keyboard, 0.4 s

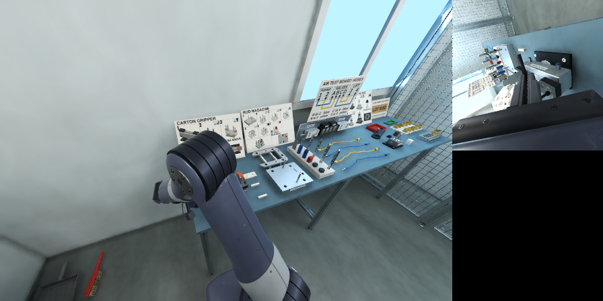R -38 559 392, 79 53 31, -48 85 -23, 4. Base. Camera 1550, 0 62 78, 100 0 0

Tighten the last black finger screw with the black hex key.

> d4 r3 q6 x4
